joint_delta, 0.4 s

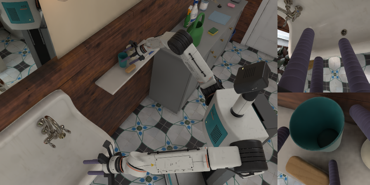R joints 144 14 -58 108 118 -57 48, 547 -691 1070, 75 -16 -64, 13 -92 38, 104. L joints 157 11 11 92 21 -12 114, 808 161 1270, 80 -28 -53, -55 -70 -45, 46. Torso joints 745. Camera 699 531 2243, -13 -60 -79, -99 16 5

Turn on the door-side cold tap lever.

R490508511489508508493500 L501501500501500500500500
